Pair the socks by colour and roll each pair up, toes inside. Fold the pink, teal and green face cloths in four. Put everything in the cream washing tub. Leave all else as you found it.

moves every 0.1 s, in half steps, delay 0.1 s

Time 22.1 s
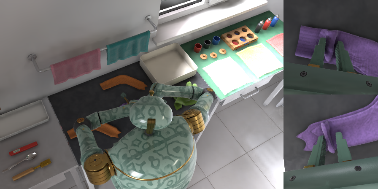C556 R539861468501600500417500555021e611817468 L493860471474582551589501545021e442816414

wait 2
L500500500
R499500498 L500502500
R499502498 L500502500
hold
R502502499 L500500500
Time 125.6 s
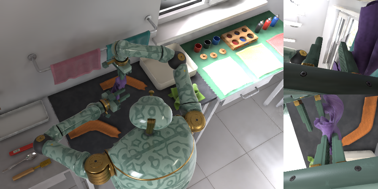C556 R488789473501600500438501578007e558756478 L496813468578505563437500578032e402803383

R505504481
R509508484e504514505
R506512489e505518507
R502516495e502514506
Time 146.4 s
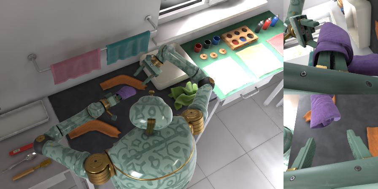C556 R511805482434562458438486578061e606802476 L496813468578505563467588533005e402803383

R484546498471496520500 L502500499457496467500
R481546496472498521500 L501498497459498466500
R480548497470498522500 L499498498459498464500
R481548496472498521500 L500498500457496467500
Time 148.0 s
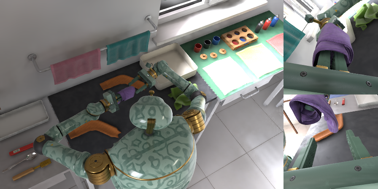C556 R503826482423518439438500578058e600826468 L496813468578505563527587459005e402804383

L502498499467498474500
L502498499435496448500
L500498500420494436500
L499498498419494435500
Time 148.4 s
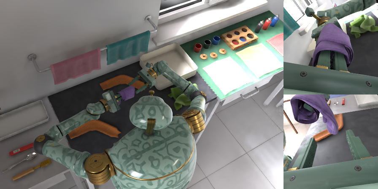C556 R503826482423518439438500578058e600826468 L496813468578505563546563437005e402803383

L499498498419494435500
L500500500419494435500
L500500500419496435500
L502498499419496435500
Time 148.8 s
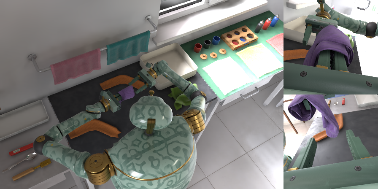C556 R503825482423518439438500578058e600826468 L496813468577505563563492423005e402804383

L502498499420494436500
L501498497420494436500
L499498498419494435500
L498498501420496436500
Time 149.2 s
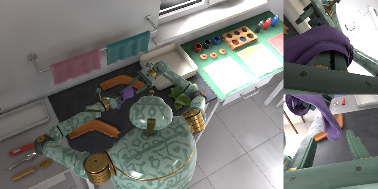C556 R503826482423518439438500578058e600826468 L496813468577506563545426451004e402804383

L500498500422496436500
L500498500422494436500
L501500497419494435500
L499500498419494435500
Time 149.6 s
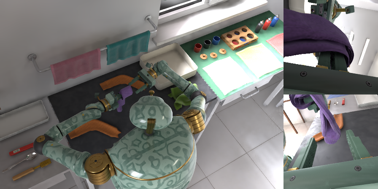C556 R503826482423518439438500578058e600826468 L496813468578505563503400505004e402804383

L500498500420494436500
L500498500420496436500e500500500
L502498499422496436500
L500500500423494438500
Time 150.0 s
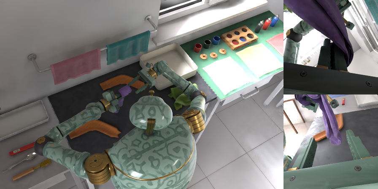C556 R503826482423518439438500578058e600826468 L496812468578506562460428557004e402806382

L498500501422494436500
L498500501422494436500
L500500500420494436500
L500498500419494435500
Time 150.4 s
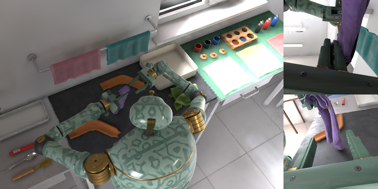C556 R503826482423518439438500578058e600826468 L496813468578505563438494578004e402804383

L499500498419494435500
L499500498423494438500
L499486498448496460500
L502470499479500484500
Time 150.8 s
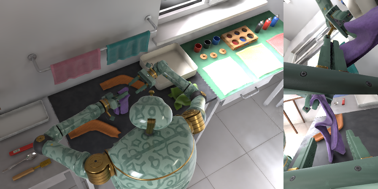C556 R503826482423518439438500578058e600826468 L496812468577505563447561559004e402803383

L502452499
L502438499
L499424498
L499420498
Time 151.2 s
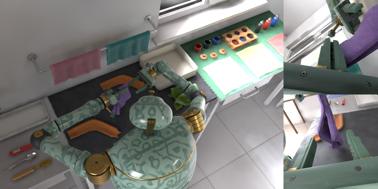C556 R503826482423518439438500578058e600826468 L496802468578506563449565557004e401794385

L500424500
L500436500
L500460500
hold
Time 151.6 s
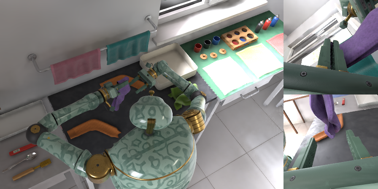C556 R503826482423518439438500578058e600826468 L496787468578506563449564557004e400779385

hold
hold
hold
L501498497
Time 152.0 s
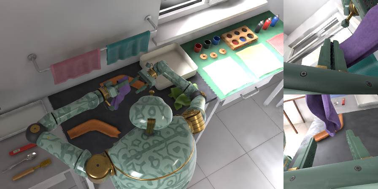C556 R503826482423518439438500578058e600826468 L496786468578505563449564557004e400778385

hold
hold
hold
hold
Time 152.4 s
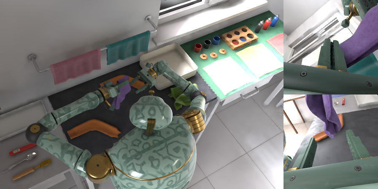C556 R503825482423518439438500578058e600826468 L496786468578505563449564557004e400778385

hold
hold
hold
hold
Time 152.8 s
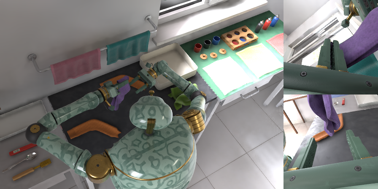C556 R503825482423518439438500578058e600826468 L496786468578505563449564557004e400778385

hold
hold
hold
hold
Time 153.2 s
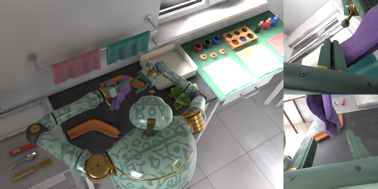C556 R503826482423518439438500578058e600826468 L496786468578505563449564557004e400778385

hold
hold
hold
hold
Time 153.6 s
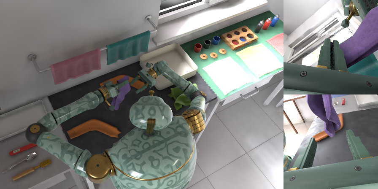C556 R503826482423518439438500578058e600826468 L496786468578505563449564557004e400778385

hold
hold
hold
hold
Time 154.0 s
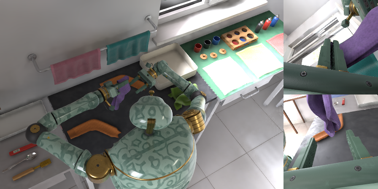C556 R503826482423518439438500578058e600826468 L496786468578505563449564557004e400778385

hold
hold
hold
hold
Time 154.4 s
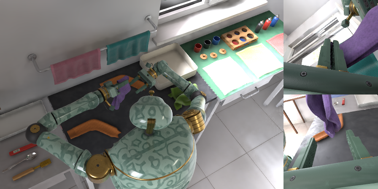C556 R503826482423518439438500578058e600826468 L496786468578505563449564557004e400778385

R500496500 L500498500528500522500
R500494500 L500498500556502545500
R502490499 L501500497568506555500
R501486497 L501500497569506557500
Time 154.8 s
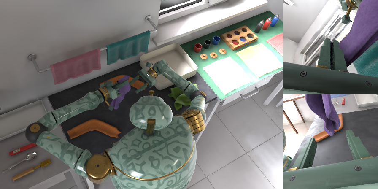C556 R503825482423518439438500578058e600825468 L496786468577505563440536571004e400777385

R499484498 L499498498569504557500
R500482500 L501498497569504557500
R502480499 L502500499569506557500
R502480499 L502500499571506556500
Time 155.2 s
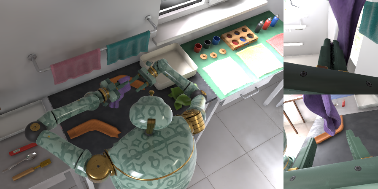C556 R503822482423518439438500578058e600824469 L496786468577505563440472575004e400774385

R500480500 L500500500571506556500
R500480500 L501498497569504557500
R502480499 L501498497569504557500
R502480499 L501498497569504557500e511458502
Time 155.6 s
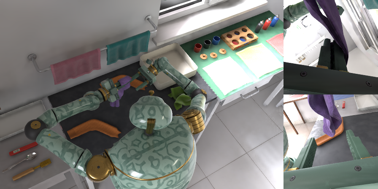C556 R503818482423518439438500578058e600823469 L496786468577505563466420549004e401770385

R502480499 L498500501569506557500
R500480500 L500500500569506557500e512466504
R500480500 L499500498569504557500
R502480499 L501498497569504557500
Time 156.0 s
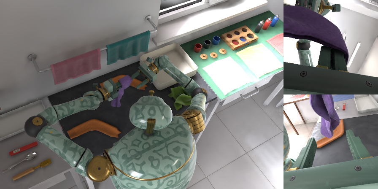C556 R503814482423518438437500578058e601821470 L496786468578505563505400502004e403763386

R502480499 L499498498569504557500
R500480500 L500500500569506557500
R500480500 L500500500569506557500e510484505
R502480499 L500498500572504558500
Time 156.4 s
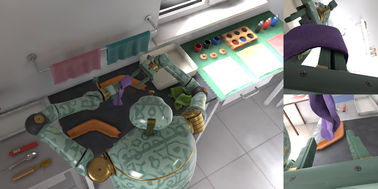C556 R504810482423518439438500578058e601820471 L496786468578506563542422455004e405758386

R502480499 L499498498571504556500
R502480499 L501500497571504556500e510486505
R500480500498498501500 L500500500569504557500
R500480500 L502498499570504559500
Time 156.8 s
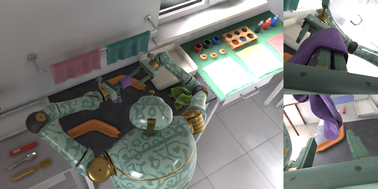C556 R504806483423518438437500578058e600818472 L496786468577505563562475426004e407755386

R499480498 L499498498570506559500
R501480497 L499498498571506556500e507488502
R502482499 L500500500572506558500
R503486501 L502500499569504557500
